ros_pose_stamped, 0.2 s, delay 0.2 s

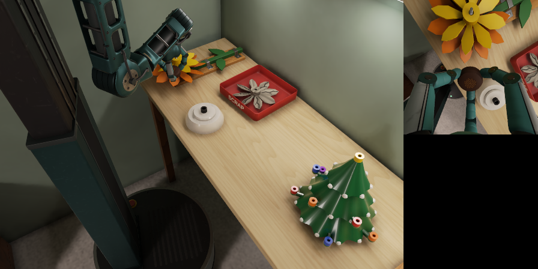R 215 256 135, 11 20 -97, 76 -64 -4, 40, tips 0 -29 151, 25 14 151, -25 14 151. Base. Camera 138 -679 805, 11 67 -73, 97 -23 -6
pose: {position: {x: 0.2151, y: 0.2564, z: 0.1346}, orientation: {x: -0.902, y: -0.416, z: -0.095, w: 0.068}}
gripper: {position: 0.0404}
thumb: {thumb_x: 0.0000, thumb_y: -0.0286, thumb_z: 0.1513}
index: {index_x: 0.0247, index_y: 0.0142, index_z: 0.1510}
middle: {middle_x: -0.0246, middle_y: 0.0142, middle_z: 0.1510}
base: {forward: 0.0000, left: 0.0000, turn_left: 0.000}

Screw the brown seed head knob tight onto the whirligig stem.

pose: {position: {x: 0.2344, y: 0.3443, z: 0.1451}, orientation: {x: -0.860, y: -0.506, z: -0.052, w: 0.035}}
gripper: {position: 0.0257}
thumb: {thumb_x: 0.0000, thumb_y: 0.0035, thumb_z: 0.1340}
index: {index_x: -0.0122, index_y: -0.0077, index_z: 0.1251}
middle: {middle_x: 0.0122, middle_y: -0.0077, middle_z: 0.1251}
